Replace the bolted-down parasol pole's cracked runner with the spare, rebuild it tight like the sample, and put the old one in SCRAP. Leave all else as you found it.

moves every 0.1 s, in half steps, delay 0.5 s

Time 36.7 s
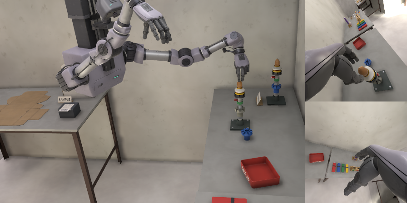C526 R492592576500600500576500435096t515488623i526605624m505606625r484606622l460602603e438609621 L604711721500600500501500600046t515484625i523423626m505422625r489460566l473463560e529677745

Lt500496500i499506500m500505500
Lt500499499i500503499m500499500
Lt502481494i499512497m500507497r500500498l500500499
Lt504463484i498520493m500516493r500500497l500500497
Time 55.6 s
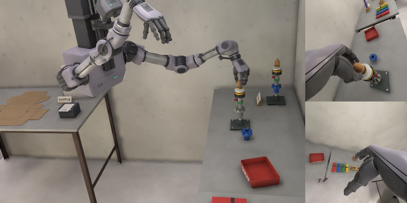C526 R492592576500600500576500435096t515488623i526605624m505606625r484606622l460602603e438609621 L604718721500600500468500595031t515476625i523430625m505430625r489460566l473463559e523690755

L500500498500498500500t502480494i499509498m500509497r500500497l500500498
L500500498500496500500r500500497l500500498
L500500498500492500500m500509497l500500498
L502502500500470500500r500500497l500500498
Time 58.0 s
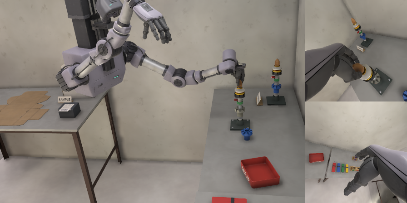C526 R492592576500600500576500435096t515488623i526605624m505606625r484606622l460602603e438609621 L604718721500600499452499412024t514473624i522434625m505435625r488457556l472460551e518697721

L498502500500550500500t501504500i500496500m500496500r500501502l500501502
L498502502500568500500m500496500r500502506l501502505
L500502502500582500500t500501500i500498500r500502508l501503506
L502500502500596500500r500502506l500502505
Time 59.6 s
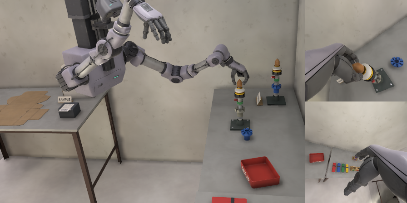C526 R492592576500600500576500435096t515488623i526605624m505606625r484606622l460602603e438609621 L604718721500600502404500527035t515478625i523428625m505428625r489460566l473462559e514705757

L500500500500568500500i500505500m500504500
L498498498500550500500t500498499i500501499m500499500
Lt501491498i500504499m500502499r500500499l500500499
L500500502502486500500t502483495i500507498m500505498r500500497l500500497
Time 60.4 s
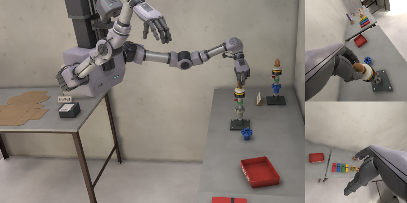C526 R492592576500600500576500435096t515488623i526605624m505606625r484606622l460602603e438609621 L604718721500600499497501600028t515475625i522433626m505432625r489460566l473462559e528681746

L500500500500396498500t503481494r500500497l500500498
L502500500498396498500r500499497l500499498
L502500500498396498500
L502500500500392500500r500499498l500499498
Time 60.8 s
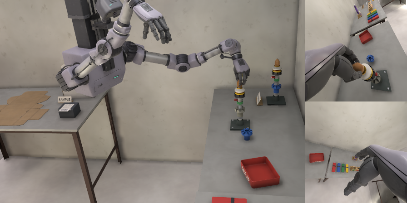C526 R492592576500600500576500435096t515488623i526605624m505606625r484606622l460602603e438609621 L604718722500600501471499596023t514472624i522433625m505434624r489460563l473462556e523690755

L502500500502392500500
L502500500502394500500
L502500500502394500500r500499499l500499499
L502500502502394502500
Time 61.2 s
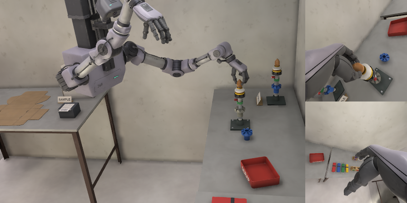C526 R492592576500600500576500435096t515488623i526605624m505606625r484606622l460602603e438609621 L604717721500600500415500552023t514472624i522433625m505434624r489460559l473462554e515701762

L502500502502394502500
L502500502502394502500r500499499l500499499
L500500500502406502500t502490498i500504499m500502500
L500500500502422502500t501500500i500499500m500499500r500501500l500501500
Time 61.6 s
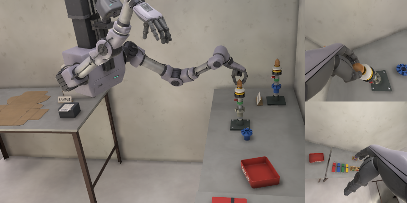C526 R492592576500600500576500435096t515488623i526605624m505606625r484606622l460602603e438609621 L604717721500600499403500477023t514472624i522434625m505435624r488459557l473461552e513708744

L500500502502432502500r500501501l500501501
L500500502500446502500t501500500i500499500m500499500
Lt501500500i500499500m500499500
L498500500500506500500t501500500i500498500m500498500
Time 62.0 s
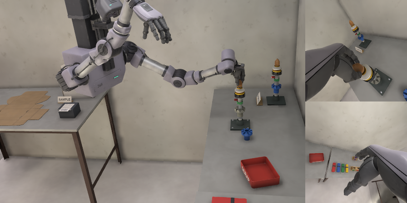C526 R492592576500600500576500435096t515488623i526605624m505606625r484606622l460602603e438609621 L604717721501600499447499415023t513473624i522434625m505435624r488458556l472460551e518699722

L498502500500540500500t501502500i500497500m500497500
L498502500500564500500t500502499
L498500500502578500500m500499500
L500500500500590500500t500501500i500499500m500499500r500501503l500501502
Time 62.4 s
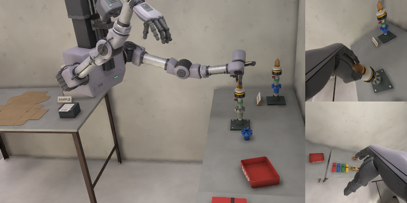C526 R492592576500600500576500435096t515488623i526605624m505606625r484606622l460602603e438609621 L604717722500600500495500400027t513476624i522433625m505434624r488458557l472461552e523680713

L502500500500602500500m500499501r500501505l500501504
L500500502500604500500i500499500m500498501r500501506l500502505
L500500502500604500500t501500500i500499500r500501506l500501505
L502498500498604500500
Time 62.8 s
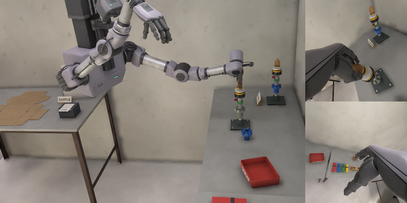C526 R492592576500600500576500435096t515488623i526605624m505606625r484606622l460602603e438609621 L604717721500600500479500402031t514477624i522431625m505431624r488458557l472461552e520691717

L502498500498606500500r500500503l500500502
L500498500498606500500m500499500l500500501
L500498500496604501500l500500501
L502498500496606503500
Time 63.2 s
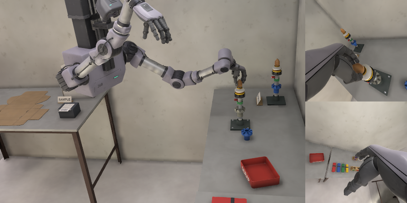C526 R492592576500600500576500435096t515488623i526605624m505606625r484606622l460602603e438609621 L604718722500600501416500446034t514478624i523429625m505430625r489460561l473462555e514706733

L502498500496604503500
L502498500496606501500
L502498502498598500500t500498500i500502500m500503500
L502496500498582500500t500496500i500504500m500504500
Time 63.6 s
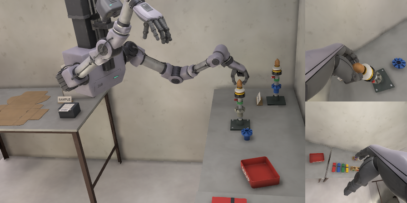C526 R492592576500600500576500435096t515488623i526605624m505606625r484606622l460602603e438609621 L604718722500600502402500521034t515478624i523429625m505429625r489460566l473463559e513706755

L502498498498568500500t500496500m500504500
L500500500500558500500t500496500i500504500m500504500
L498498498500534500500t500499500i500499500m500500501
L498498498500512500500t501492498i500503499m500503499r500500499l500500499
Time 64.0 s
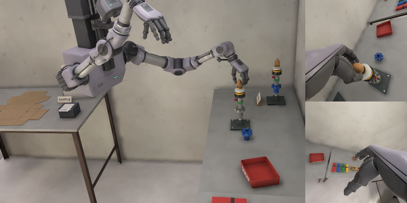C526 R492592576500600500576500435096t515488623i526605624m505606625r484606622l460602603e438609621 L604718721500600501445499583035t515478624i523429625m505428625r489460566l473463559e519695761

Lt501484496i500506499m500505498r500500497l500500497
Lt502481495i499508498m500508497
Lt502483495m500507497r500500497
L500500498500496500500t502482495i499509498m500509497r500500497l500500498
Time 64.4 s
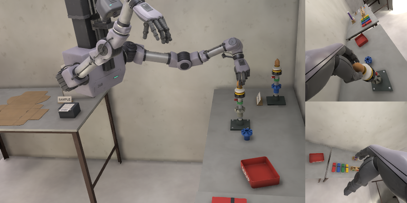C526 R492592576500600500576500435096t515488623i526605624m505606625r484606622l460602603e438609621 L604718722500600500495500600028t515475624i522431625m505432625r489460566l473463559e528681746

L500500500500484500500l500500498
L502500500502460500500i499509498r500500497l500500498
L502502500502438500500t502481495r500499497l500500498
L500502500500424500500
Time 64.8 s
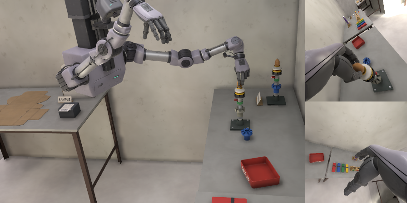C526 R492592576500600500576500435096t515488623i526605624m505606625r484606622l460602603e438609621 L604717721500600499501501600024t515472624i522433625m505434625r489460564l473462557e528678745

L500502500498410500500m500507498r500499497l500499498
L500502500498400498500
L500502500500394498500t502484495i499508498m500506498r500499498l500499498
L502502500500394500500t502485496i499507498m500506498
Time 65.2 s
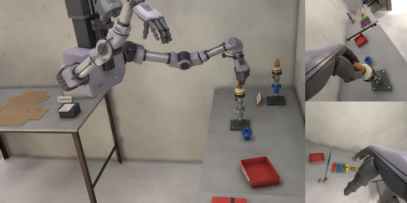C526 R492592576500600500576500435096t515488623i526605624m505606625r484606622l460602603e438609621 L604717721500600500486500599023t515472624i522433625m505435625r489460560l473462555e526685750

L502502500500394500500t503487496m500505498r500499499l500499499
L502502502500392498500i500506498
L502502502502392500500r500499500l500499499
L502500502502392502500t502483495i499507498m500505498
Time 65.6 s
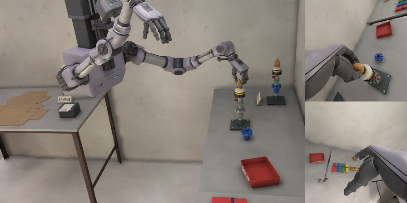C526 R492592576500600500576500435096t515488623i526605624m505606625r484606622l460602603e438609621 L604717721500600500430500571023t514472624i522434625m505435625r488459557l473462553e517698763

L500500500502392502500t502480494i499508498m500506498
L500500500504394499500l500499500
L500500502504394499500
L500500502502398502500t502488497i500505499m500504499
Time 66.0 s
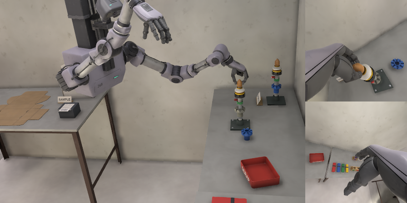C526 R492592576500600500576500435096t515488623i526605624m505606625r484606622l460602603e438609621 L604717721500600499400500503024t515473624i522434625m505435625r488458556l472461551e513707752

L500500502502414502500t501498500i500501500m500501500l500501500
L500500502502430502500t501500500i500499500m500499500
L500500500502440500500t501500500
L500500500502466500500t501500500i500498500m500499500
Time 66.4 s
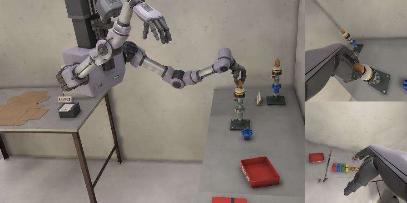C526 R492592576500600500576500435096t515488623i526605624m505606625r484606622l460602603e438609621 L604717721500600499427499432023t514473624i522434625m505435624r488457556l472460551e516704729

L498498500502496500500t501500500m500499500
L498500500500532500500t500502500i500497500m500497500
L500502500500560500500t500502499i500498500
L498502502500574500500i500499500
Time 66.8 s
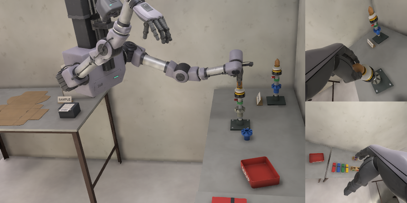C526 R492592576500600500576500435096t515488623i526605624m505606625r484606622l460602603e438609621 L604717721500600499483499401026t514475624i522434625m505434625r488457556l472460551e522686715

L500500502500586500500t500501500i500499500m500498500r500502504l500501503
L502500500500596500500i500499500m500498500r500501505l500501504
L500500500500604500500r500501505l500501506
L500500500500606500500i500499500r500501505l500501505
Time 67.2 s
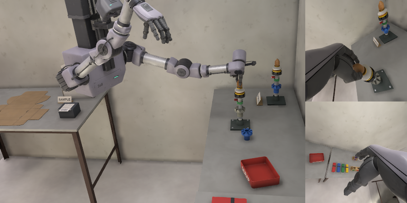C526 R492592576500600500576500435096t515488623i526605624m505606625r484606622l460602603e438609621 L604717721501600500488500401029t515476624i522431625m505433625r488457556l472461551e522684714

L500498502500606500500t501500500r500501505l500501504
L500498500498606500500r500501504l500501503
L502498500498604500500l500500502
L502498500498606500500
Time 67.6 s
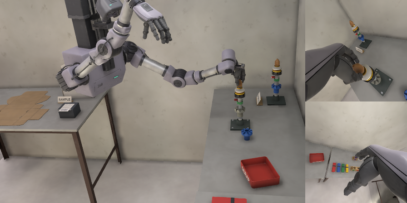C526 R492592576500600500576500435096t515488623i526605624m505606625r484606622l460602603e438609621 L604717721500600500432500426033t514478624i523430625m505429625r488458559l473461553e516702726

L500498500496602503500
L500498500496604503500
L502498502496604501500
L504498501498600500500t500499500i500501500m500501500
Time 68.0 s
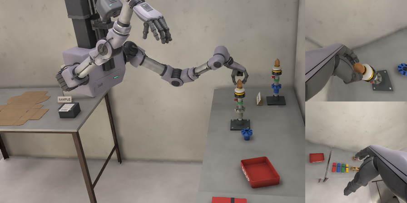C526 R492592576500600500576500435096t515488623i526605624m505606625r484606622l460602603e438609621 L604717721500600501400500496034t515478624i523429625m505429625r489459565l473463558e513708748

L502496502498588500500t500496500i500503500m500504500
L502498498498572500500
L500500498500562500500t500496500i500503500m500504500
L498500498500540500500t500501500i500499500m500499500
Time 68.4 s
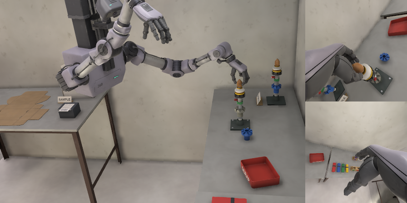C526 R492592576500600500576500435096t515488623i526605624m505606625r484606622l460602603e438609621 L604717721500600501426499567034t515478624i523429625m505429625r489459566l473462560e516699763

L498498498500510500500t500494499i500502500m500502500l500500499
L500502502502470500500t501486496i500505499m500505498r500500497l500500497
L500502502502442500500t502480494i499508498m500508497
L498500500500428500500t502483495i499508498r500500497
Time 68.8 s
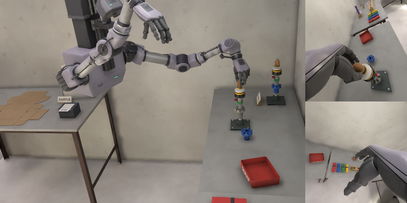C526 R492592576500600500576500435096t515488623i526605624m505606625r484606622l460602603e438609621 L604717722500600500482500598029t515475624i522431625m505432625r489459566l473462560e525686752

L500500498498416500500t502483496i499510498m500508498r500500497l500500498
L500500498498402500500l500500498
L500500498500396500500t502483495m500507498r500500497l500500498
L500502498500394500500t503482495r500499497l500500498
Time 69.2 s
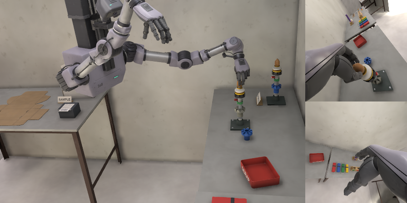C526 R492592576500600500576500435096t515488623i526605624m505606625r484606622l460602603e438609621 L604717722500600500490500600025t515473624i522432625m505434625r489459565l473462559e526683749

L502502498500394498500
L502500500500396498500t504483495i499508498r500499497l500499498
L502500500500396500500
L502502500502394502500t503484495i499507498m500505498r500499498l500499498
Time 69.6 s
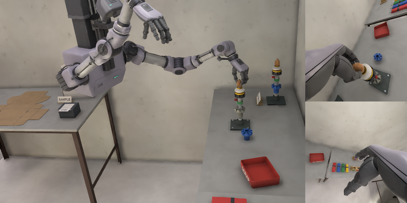C526 R492592576500600500576500435096t515488623i526605624m505606625r484606622l460602603e438609621 L604717722500600500434500575023t514472624i522433625m505435625r489459561l473462556e517697762

L502500500502394502500
L502500500502392502500l500499499
L502500500502394502500t503481495i499507498m500505498l500499499
L502500500504396501500t503485497i500505499m500504499
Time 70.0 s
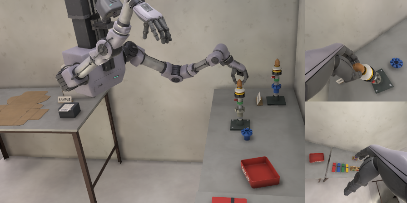C526 R492592576500600500576500435096t515488623i526605624m505606625r484606622l460602603e438609621 L604717721500600499400500508023t514472624i522433625m505435624r488458558l473462554e513706753

L500500500504412501500t501495499i500502500m500501500
L500500500502428502500t501500500i500499500m500499500l500501501
L500500500502434502500t501501500i500499500
L500500500502456502500i500499500m500499500
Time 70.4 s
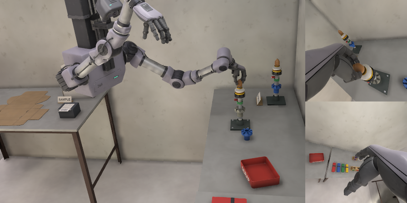C526 R492592576500600500576500435096t515488623i526605624m505606625r484606622l460602603e438609621 L604717722500600498423499436024t514473624i522434625m505436624r488457556l473461552e515704730

L498498500500486500500t501500500i500498500m500499500
L498500500500522500500t501502500i500496500m500497500
L498502500500552500500i500497500m500497500
L500502500500570500500t500502499
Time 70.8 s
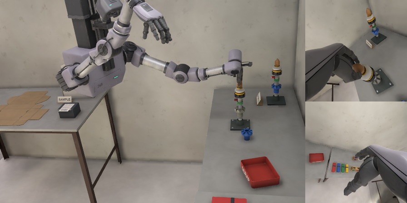C526 R492592576500600500576500435096t515488623i526605624m505606625r484606622l460602603e438609621 L604717721500600499479500402025t513474624i522434625m505435625r488457556l472461551e521688715

L500500502500584500500t500501500m500498500r500501503l500501502
L500500500500596500500i500499500m500498500r500502506l500501504
L500500500500602500500r500503507l500501505
L500500500500606500500t501500500r500501506l500500505
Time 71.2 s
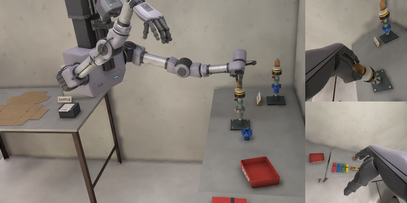C526 R492592576500600500576500435096t515488623i526605624m505606625r484606622l460602603e438609621 L604717722500600500491500400029t514476624i522431625m505433625r488457556l473461552e523682713

L500498500500604500500r500500504
L500498500498604500500r500500503l500500502
L502498500498604500500
L502498500498604500500l500500501
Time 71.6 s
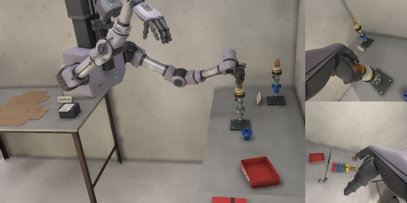C526 R492592576500600500576500435096t515488623i526605624m505606625r484606622l460602603e438609621 L604717722500600500444500417033t514478624i523430625m505430625r488458557l473462553e517701725

L500498500496604501500
L500498500496604503500
L502496502496604501500
L504496501498602500500
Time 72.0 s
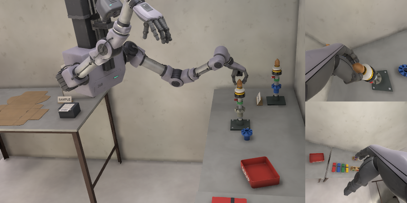C526 R492592576500600500576500435096t515488623i526605624m505606625r484606622l460602603e438609621 L604717721500600501400500491034t515478624i523429625m505429625r489460565l473462559e513708747

L502498502498590500500t500496500i500503500m500503500
L502498498498576500500i500504500m500504500
L500500498500566500500t500496500
L498498498500550500500t500496500i500504500m500504500
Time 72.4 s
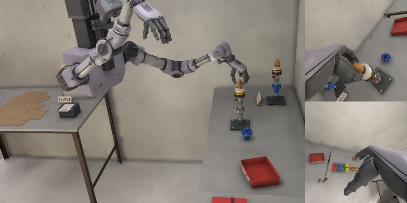C526 R492592576500600500576500435096t515488623i526605624m505606625r484606622l460602603e438609621 L604717721500600501423499563034t515478624i523429625m505429625r489460566l473462560e516700762

L498498498500524500500t500495499i500502500m500501500l500500499
Lt501487497i500504499m500503499r500500497l500500497
L500500500t502481494i499508497m500506497
Lm500507497r500500497
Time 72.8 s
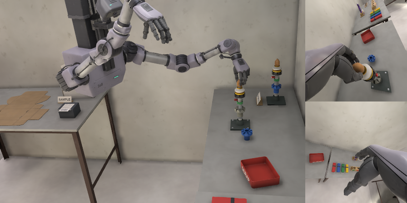C526 R492592576500600500576500435096t515488623i526605624m505606625r484606622l460602603e438609621 L604717722500600500478500598030t515476624i522431625m505431625r489460566l473462560e524688753

Lt502482495i499510498m500509497r500500497l500500498
L500500498500498500500r500500497l500500498
L500500498500494500500l500500498
L502500500500476500500t502481495r500499497l500500498
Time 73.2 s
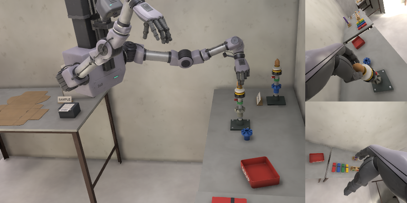C526 R492592576500600500576500435096t515488623i526605624m505606625r484606622l460602603e438609621 L604717721500600500501500600026t515474624i522433625m505433625r489460565l473462559e528679745

L502500502500450500500
L500500502500432500500i499508498m500506498r500499497l500499498
L500500502500418500500t502483495r500499498l500499498
L500500500500406500500t501485496i499507498m500505498
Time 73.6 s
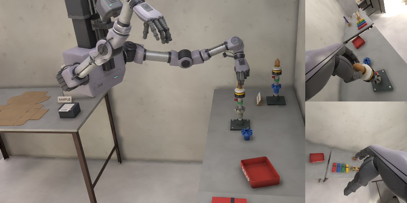C526 R492592576500600500576500435096t515488623i526605624m505606625r484606622l460602603e438609621 L604717721500600500500500600023t515473624i522434625m505435624r489460561l473462555e528679745

L500500500500398500500t501487496r500499499l500499498
L502500500500394498500t501488497i500506498r500499499
L502498500500394498500t502488497r500499499l500499499
L502498502500396500500t502485496i499507498
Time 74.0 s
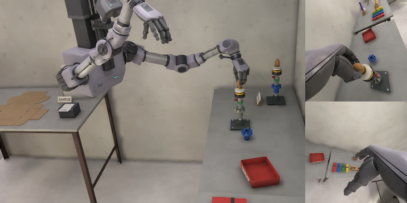C526 R492592576500600500576500435096t515488623i526605624m505606625r484606622l460602603e438609621 L604717721500600500462500592023t515472624i522434625m505435624r488459558l473462553e523690755

L502498502500394500500t502482495i499509498m500507498l500499500
L502496502500392500500t502481495
L502496502502392500500t502480494i499510497m500508497
L500496502502396502500t502481495i499509498m500507498
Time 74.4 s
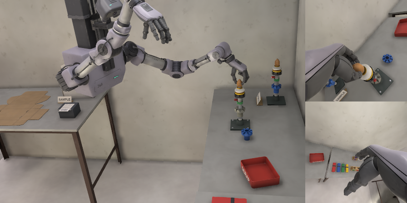C526 R492592576500600500576500435096t515488623i526605624m505606625r484606622l460602603e438609621 L604717721500600500409500542024t515473624i522434625m505435624r488458556l472461551e515701762

L500494500502394502500t502483495i499508498m500505498
L500494500502396502500t502485496i499507498m500505499
L500494500502408502500t502487497i500506498m500504499
L500494500502422500500t501489498i500505499m500504499
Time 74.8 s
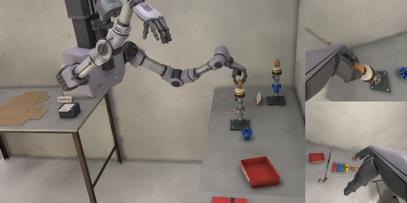C526 R492592576500600500576500435096t515488623i526605624m505606625r484606622l460602603e438609621 L604717721500600498406500465023t515473624i522434625m505435624r488457556l472460551e514708743

L500498500502432500500t501490498m500504499
L500498500500448500500
L500498500500476502500t501492498i500505499m500503499
L498502500500494502500t501493499i500504499m500502499
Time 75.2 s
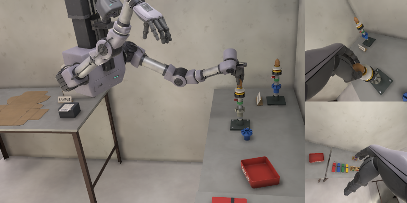C526 R492592576500600500576500435096t515488623i526605624m505606625r484606622l460602603e438609621 L604716721500600499457499410024t515473624i522434625m505435625r488457556l472460551e518698722

Lt501495499i500503499r500500501l500501501
L500502500r500501502l500501502
Lt501495499r500501503
Lt500493498i500504499
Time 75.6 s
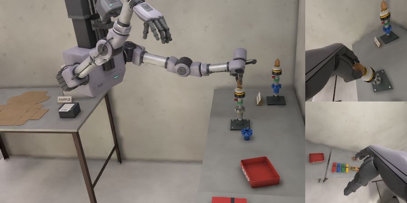C526 R492592576500600500576500435096t515488623i526605624m505606625r484606622l460602603e438609621 L604715721501600500499500400024t515473624i522433626m505434625r488457556l472460551e524679712

L502500502t501491498i500506499m500503499r500500501
Lt501490498m500504499r500499499l500500499
Lt501488497i499507498m500505498r500499498
Lr500499498
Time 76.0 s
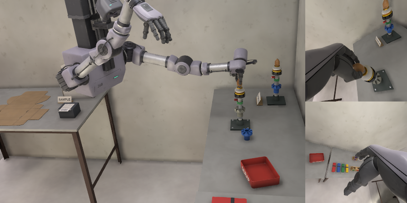C526 R492592576500600500576500435096t515488623i526605624m505606625r484606622l460602603e438609621 L604715721500600500499500400025t515473625i522433625m505434625r488458557l472460552e524676712

Lt501489497l500499499
L500498502t501490498i500506499m500504499r500500499
L501490510500496500500t501489497i500506498
L503484522500492500500t501488497i499507498m500505498
